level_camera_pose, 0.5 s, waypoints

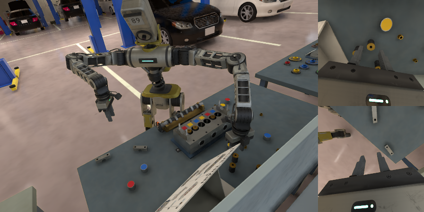R -330 537 715, 0 100 0, -5 0 -100, 35. L 273 677 537, 0 100 0, 95 0 31, 45. Base. Camera 758, -8 57 82, 99 14 0
R417634429500600500495500400035 L568669384500600500595500531045 B500500500

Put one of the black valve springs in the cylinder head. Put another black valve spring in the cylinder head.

L568678384500600500595500531045
